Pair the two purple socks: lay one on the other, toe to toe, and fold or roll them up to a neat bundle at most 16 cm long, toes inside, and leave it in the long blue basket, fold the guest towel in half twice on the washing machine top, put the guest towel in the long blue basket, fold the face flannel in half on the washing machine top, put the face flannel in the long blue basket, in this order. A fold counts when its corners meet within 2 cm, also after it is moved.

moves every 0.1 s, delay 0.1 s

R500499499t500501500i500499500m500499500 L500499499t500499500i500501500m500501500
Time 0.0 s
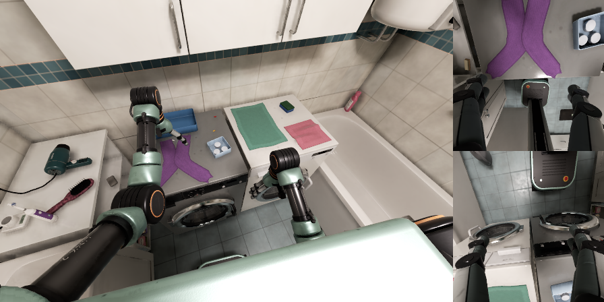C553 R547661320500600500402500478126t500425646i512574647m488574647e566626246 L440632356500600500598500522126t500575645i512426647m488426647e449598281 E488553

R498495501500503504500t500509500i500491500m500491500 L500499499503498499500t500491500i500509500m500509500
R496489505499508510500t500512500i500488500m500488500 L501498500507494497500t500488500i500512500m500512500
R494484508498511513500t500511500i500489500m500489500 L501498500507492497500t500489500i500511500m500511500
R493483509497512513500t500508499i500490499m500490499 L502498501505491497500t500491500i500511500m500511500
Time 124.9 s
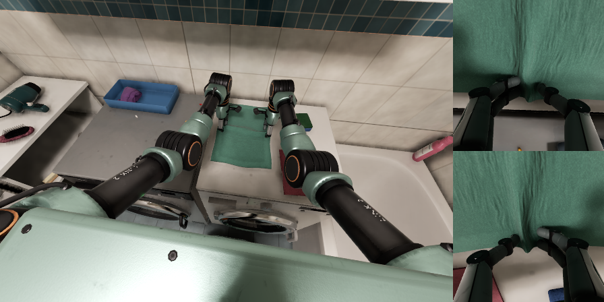C557 R550648374499600501516499599024t500479645i512521646m488520646e554588294 L498648382501600501484501401026t500522645i512479646m488479646e472586307 E509557

Rt500525488i500479492m500479492 Lt500473487i500521492m500521492
Lt500480490i500517494m500517494
Rt500515493i500487496m500486495 L499500498t500485493i500514495m500513496
hold
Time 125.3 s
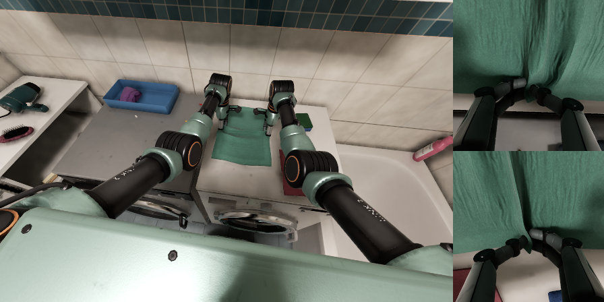C557 R550649373499600501516500599000t500492640i512509642m488509643e554588293 L498649382501600500484500401001t500508640i512490642m488490642e472587306 E509557

Rt500513494i500489497m500488496 Li500513496
Rt500512495i500490497m500489497 Lt500486494i500512496m500511496
Rt500509497i500493498m500491498 Lt500489495i500510497m500509497
Rt500507498i500495499m500494498 Lt500492497i500507498m500507498
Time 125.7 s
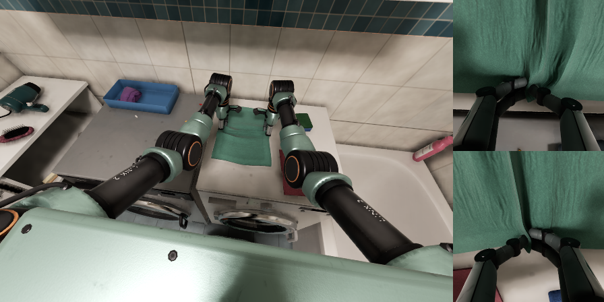C557 R550649374499600501516499599000t500492642i512508644m488509644e554588293 L498649382501600500484501401000t500508641i512490644m488491644e472586306 E509557

Rt500504499i500497500m500496499 Lt500495498i500506499m500505499
R501502498t500509497i500493498m500492497 L499501498t500490496i500510497m500509497
Rt500517491i500486494m500485494 Lt500482490i500516493m500515493
Rt500520489i500484492m500483492 Lt500480489i500517492m500516493
Rt500520488i500483492m500482492
Lm500516493
Li500517492
hold
R502501497 L498501498t500480489
R502499497500500500500 L498498498
R502492497500500501500 L498491498500500499500
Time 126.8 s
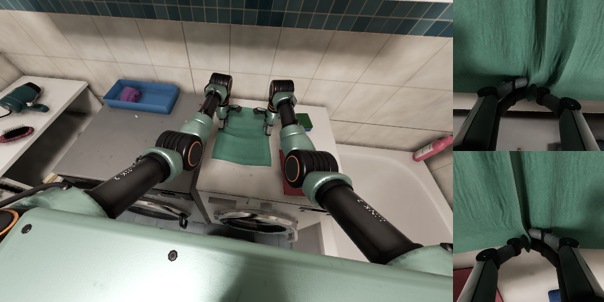C557 R550648374499600501516499599000t500492642i512508644m488508645e554588293 L498649382501600500484501401000t500508642i512491644m488491644e472586306 E509557

R502477498501500503500t500520488 L498477498501500497500m500517492
R502465498502500504500 L497465499501500495500i500517492
R501460498503500505500 L498461498501500495500
R501460500504500505500 L498460500501500495500
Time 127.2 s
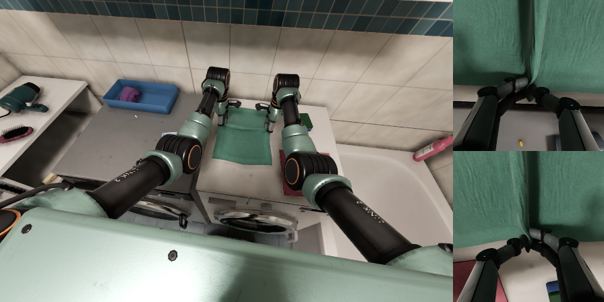C557 R550640373496600502516498599000t500492642i512508644m488508645e554589292 L497640381505600501484502401000t500507642i512491644m488491645e471589304 E509557

R502461504505500505500 L499461505503500494500
R503462509506499504500 L500462510505500494500i500517492
R503464515507499503500 L501464514506500494500
R504466520510499503500 L502465519508500494500
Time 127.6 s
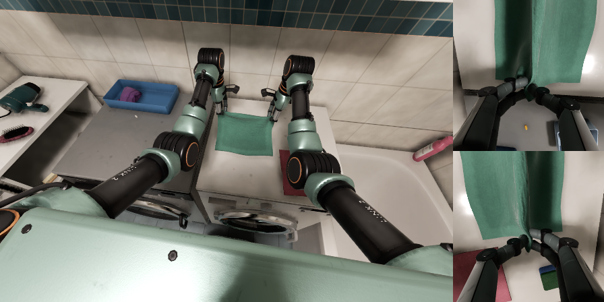C557 R551624376489599510516492598000t500492642i512508644m488508645e556588293 L497624384514599506485508401000t500507642i512491645m488491645e469587306 E509557

R504468525512499502500 L502468524511500494500
R505471528513499502500t500520489 L503471527512500494500
R505473529514499501500 L503473529513499495500
R505473531515499501500 L503474530513499495500
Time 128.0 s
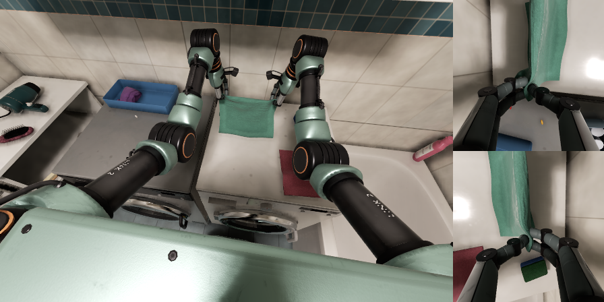C557 R552611386485596525515477596000t500493642i512508644m488508645e559582297 L499611395522596520486523404000t500507642i512491645m488491645e468582310 E509557

R505474531514499501500m500482491 L503474529513500494500
R504479525512499502500 L503478523511500495500
R502490512507499502500 L501490511507500496500
R500504497502499502500 L499504497501500497500
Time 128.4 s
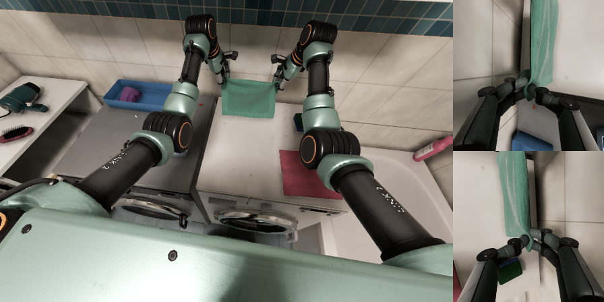C557 R554600400482589543514459590000t500493642i512508645m488508645e561576300 L500600407529589536489541409000t500506642i512491645m488491645e466576313 E509557

R498516483497500502500 L497516484496500499500
R497523474493500502500 L496522475493500500500
R496525472492499503500 L496525472492501500500
R496525472492499503500 L496526472492501500500
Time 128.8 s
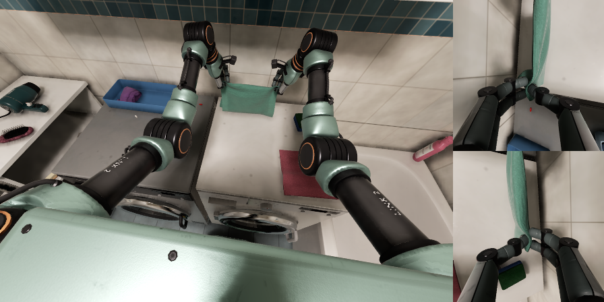C557 R554606395480589540515462591000t500493642i512508645m488508645e561581297 L500606403531589533490538408000t500506642i512491645m488491645e465582311 E509557

R497526472492499502500 L496526472492501500500t500480489
R496526472492500502500 L496526472491501499500
R496525473492500503500 L496525473492500499500i500518491
R496524474493499503500 L495524473492500500500t500480488m500518491
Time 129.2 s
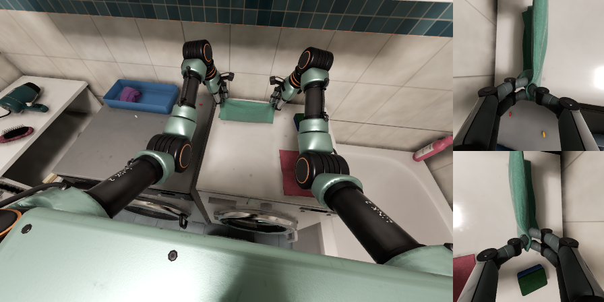C557 R552617384476593529515474595000t500493642i512508645m488508645e561591291 L498617391532592521489526404000t500506642i512491645m488491645e464591305 E509557

R497525472492499503500 L496525472492501500500
R497526472492499503500 L496525472492501500500
R497525473492499502500i500483492 L496525473492501500500
R496525473492499502500 L496525473492501500500
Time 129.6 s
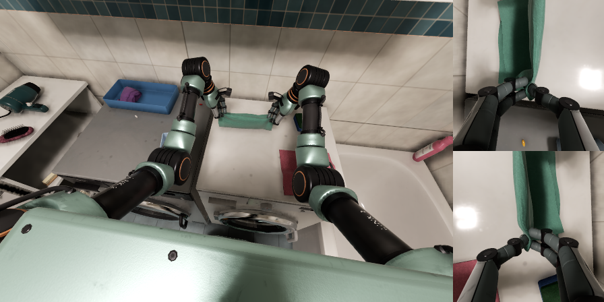C557 R551628372472594519515485598000t500493642i512508645m488508645e561598286 L497628380532594511488515402000t500506642i512491645m488491645e463599299 E509557

R496524474493499503500 L496525474492501499500
R496524474494499503500 L496524474493501499500
R497522474495499502500 L496521475494500499500
R497517477497500502500 L496517477496500499500
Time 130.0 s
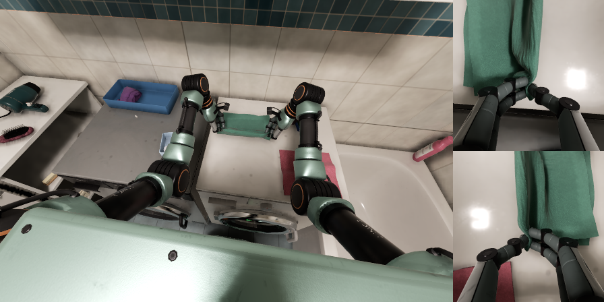C557 R549640361468594508514496599000t500493642i512508645m488508645e560604279 L495640368533594499487504401000t500506643i512491645m488491645e462605293 E509557

R497515478498500502500t500520488 L496515478498501498500
R498511482499500502500 L497512482
R499506490
L500501497
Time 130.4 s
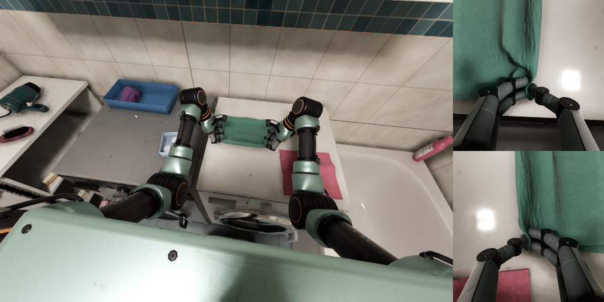C557 R548646353465594505514499599000t500493642i512508645m488508645e560610272 L494646360535593496486501401000t500507643i512491645m488491645e460611286 E509557

hold
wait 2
Rt500519490i500484493m500483492 Lt500482489i500517492m500517492
Rt500508496i500494497m500493496 Lt500493496i500507497m500507497
Rt500491501i500508500m500507500 Lt500509501i500493500m500493500
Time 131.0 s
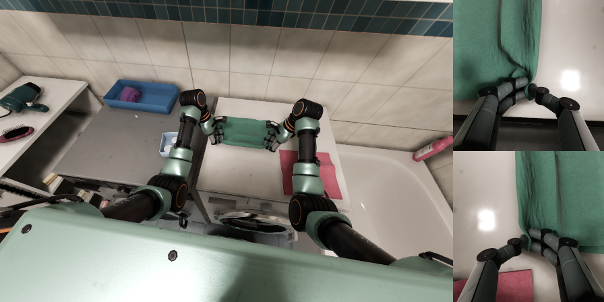C557 R548647352465594506514499599000t500493642i512508645m488508645e560611272 L494647360535594496486501401000t500507643i512491645m488491645e460611286 E509557

Rt500484503i500515502m500514501 Lt500517503i500486502m500486502
Rt500482503i500516502m500516502 Lt500518503i500485501m500484502
Ri500511501m500516502 Lt500513502m500485502
Rt500495501i500504501m500513502 Lt500505501i500495501m500488502
